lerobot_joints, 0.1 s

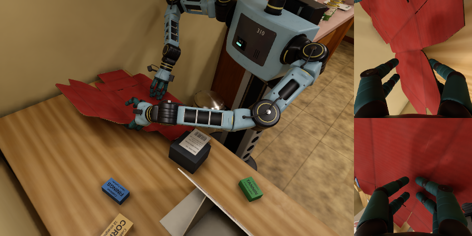R joints 69 70 -106 125 -146 38 46, 436 -184 805, 49 31 -82, -68 -46 -58, 11, tips 19 -15 131, 19 13 130, -19 14 131, -19 -15 131. L joints 60 17 -62 58 -83 47 86, 634 -30 895, 28 -77 -57, 47 63 -62, 57, tips 19 37 131, 19 -36 132, -19 -37 131, -19 39 131. Torso joints 680. Base. Camera 879 591 1541, -43 -57 -70, -85 51 11
{"right_j1.pos": 68.9, "right_j2.pos": 69.9, "right_j3.pos": -105.6, "right_j4.pos": 125.3, "right_j5.pos": -145.9, "right_j6.pos": 38.2, "right_j7.pos": 46.2, "right_grip.pos": 10, "right_thumb_x.pos": 18.6, "right_thumb_y.pos": -15.0, "right_thumb_z.pos": 131.2, "right_index_x.pos": 18.6, "right_index_y.pos": 12.5, "right_index_z.pos": 130.3, "right_middle_x.pos": -18.6, "right_middle_y.pos": 13.8, "right_middle_z.pos": 131.1, "right_ring_x.pos": -18.6, "right_ring_y.pos": -14.9, "right_ring_z.pos": 131.2, "left_j1.pos": 59.8, "left_j2.pos": 16.9, "left_j3.pos": -62.3, "left_j4.pos": 58.0, "left_j5.pos": -82.7, "left_j6.pos": 47.4, "left_j7.pos": 85.9, "left_grip.pos": 51, "left_thumb_x.pos": 18.6, "left_thumb_y.pos": 36.8, "left_thumb_z.pos": 131.1, "left_index_x.pos": 18.6, "left_index_y.pos": -36.0, "left_index_z.pos": 131.6, "left_middle_x.pos": -18.6, "left_middle_y.pos": -36.8, "left_middle_z.pos": 131.5, "left_ring_x.pos": -18.6, "left_ring_y.pos": 39.4, "left_ring_z.pos": 131.2, "t1.pos": 680.1, "forward.pos": 0.0, "left.pos": 0.0, "turn_left.pos": 0.0}

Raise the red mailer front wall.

{"right_j1.pos": 68.4, "right_j2.pos": 69.1, "right_j3.pos": -106.0, "right_j4.pos": 123.7, "right_j5.pos": -145.6, "right_j6.pos": 36.9, "right_j7.pos": 46.1, "right_grip.pos": 29, "right_thumb_x.pos": 18.6, "right_thumb_y.pos": -15.9, "right_thumb_z.pos": 131.2, "right_index_x.pos": 18.6, "right_index_y.pos": 34.4, "right_index_z.pos": 135.3, "right_middle_x.pos": -18.6, "right_middle_y.pos": 29.3, "right_middle_z.pos": 134.7, "right_ring_x.pos": -18.6, "right_ring_y.pos": -15.1, "right_ring_z.pos": 131.3, "left_j1.pos": 59.2, "left_j2.pos": 20.7, "left_j3.pos": -62.4, "left_j4.pos": 66.7, "left_j5.pos": -82.8, "left_j6.pos": 49.7, "left_j7.pos": 79.0, "left_grip.pos": 50, "left_thumb_x.pos": 18.6, "left_thumb_y.pos": 36.5, "left_thumb_z.pos": 131.0, "left_index_x.pos": 18.6, "left_index_y.pos": -35.8, "left_index_z.pos": 131.5, "left_middle_x.pos": -18.6, "left_middle_y.pos": -36.7, "left_middle_z.pos": 131.6, "left_ring_x.pos": -18.6, "left_ring_y.pos": 34.1, "left_ring_z.pos": 131.6, "t1.pos": 679.3, "forward.pos": -0.2, "left.pos": -0.1, "turn_left.pos": 0.0}
